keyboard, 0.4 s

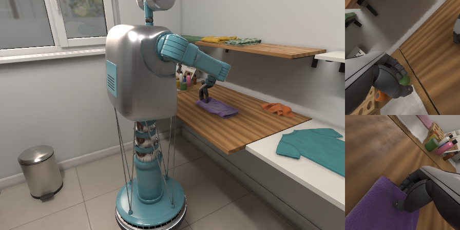R 208 530 1390, 8 98 -17, -41 18 89, 25, tips 14 26 124, 21 67 125, 4 66 125. L 15 365 1589, 0 100 0, -87 0 -50, 29, tips 15 -25 124, 21 -69 125, 4 -69 125. Base. Camera 1328, -1 41 91, 100 2 0

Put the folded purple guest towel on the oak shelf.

R> d2 r1 s5 k1 l1 x7 thumb 0 -4 1 index 0 -5 0 middle 0 -6 0
